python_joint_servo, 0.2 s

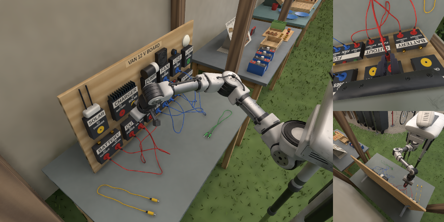R joints 24 108 -80 89 81 -88 65, 835 214 288, 49 1 -87, -3 100 0, 12. Torso joints 665. Base. Camera 328 646 946, 45 -58 -68, -80 -60 -1
arm.servo_j([0.412, 1.880, -1.396, 1.557, 1.413, -1.534, 1.139])
arm.gripper.move(0.012)
torso.move(0.665)
base.move(0.000, 0.000, 0.000)

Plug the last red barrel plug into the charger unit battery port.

arm.servo_j([0.402, 1.876, -1.396, 1.539, 1.401, -1.542, 1.141])
arm.gripper.move(0.000)
torso.move(0.664)
